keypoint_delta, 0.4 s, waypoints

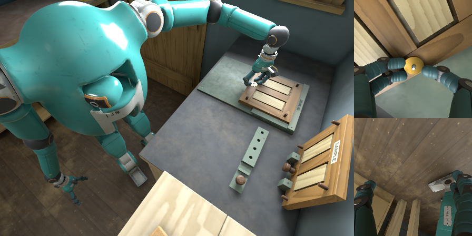R -607 1104 200, 20 97 -13, -13 16 98, 126, tips 0 -75 146, 12 74 147, -12 74 147. L 359 577 579, 0 100 0, -94 0 -33, 23, tips 0 22 130, 12 -19 131, -12 -16 130. Base. Camera 1461, -1 83 55, 100 1 0

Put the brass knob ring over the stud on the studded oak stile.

L500498500490501497510501503t500506500i500494500m500492500
